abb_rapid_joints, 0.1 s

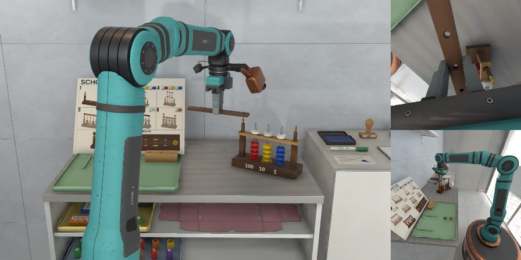R joints 8 6 92 0 82 90, 717 -89 209, 0 0 -100, 99 -13 0, 23. Camera -659 -412 599, 91 27 -31, 28 -96 0
MoveAbsJ [7.8,6.2,91.7,0.3,81.9,89.5], vmax, fine, tool0;
g_MoveTo 22.8;

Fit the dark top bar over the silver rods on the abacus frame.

MoveAbsJ [13.2,8.6,88.1,0.0,83.5,87.7], vmax, fine, tool0;
g_MoveTo 0.0;
